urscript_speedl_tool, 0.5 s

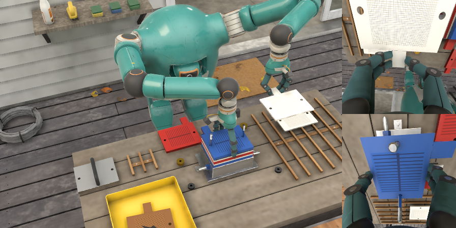R 144 1031 971, 2 100 -2, -30 3 95, 114, tips 0 -66 147, 12 65 148, -12 65 148. L 339 948 1140, 4 100 -2, -95 3 -31, 21, tips 0 19 145, 12 -19 146, -12 -19 146. Base. Camera 1146, -3 68 74, 100 5 0

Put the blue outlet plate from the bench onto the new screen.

speedl(in_tool([0.000, 0.001, 0.007, 0.00, 0.00, 0.00]), a=5) # right
rq_move(0) # right
set_thumb([0.000, -0.039, -0.005]) # right
set_index([0.000, 0.033, -0.004]) # right
set_middle([0.000, 0.031, -0.004]) # right
speedl(in_tool([0.000, 0.000, 0.000, 0.00, 0.00, 0.00]), a=5) # left
rq_move(242) # left
set_thumb([0.000, 0.000, 0.000]) # left
set_index([0.000, 0.000, 0.000]) # left
set_middle([0.000, 0.000, 0.000]) # left
set_base([0.000, 0.000, 0.000])
